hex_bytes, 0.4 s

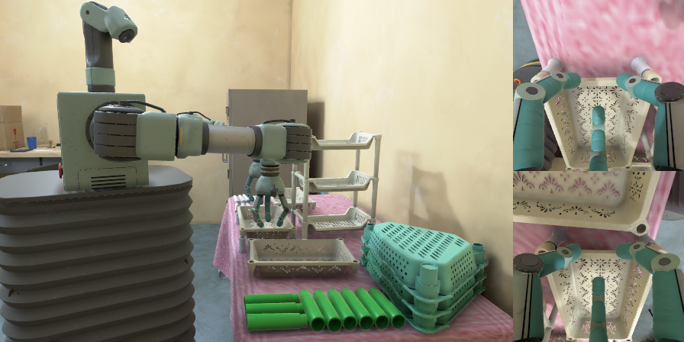R 44 359 1109, 0 100 0, -91 0 41, 49, tips 0 -32 147, 28 16 147, -28 16 147. L 16 359 1390, 0 100 -1, 82 0 57, 50, tips 0 33 146, 28 -16 147, -29 -16 146. Base. Camera 459, 0 17 98, 100 -1 0

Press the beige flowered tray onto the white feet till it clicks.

74B6E78008127AA74FC428008458007C37D98008427D88007609217FC7FC7AE90FC048007CA8007CD81E806834819800800800800
